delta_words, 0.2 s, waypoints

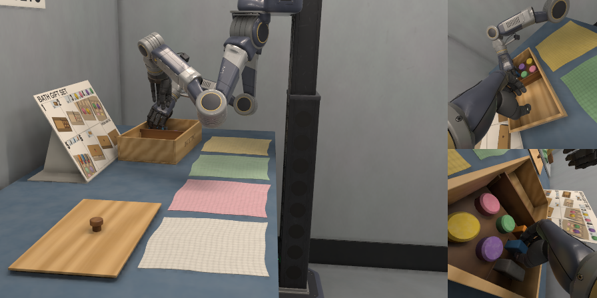R -260 420 1877, -36 93 5, -17 -1 -98, 19, tips 15 28 124, 21 62 125, 4 63 125, -12 62 121, -28 59 109. L -202 273 1627, 0 100 0, -10 0 -100, 29, tips 15 -25 125, 21 -68 125, 4 -69 125, -12 -69 122, -28 -72 110. Base. Camera 475, 0 26 97, 100 -2 0

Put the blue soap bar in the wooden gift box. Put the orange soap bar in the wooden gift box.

R right 0 open 1t500499500i500502500m500502500r500502500l500502500 L right 0 close 1t500500500i500500500m500500500l500500500 B500500500
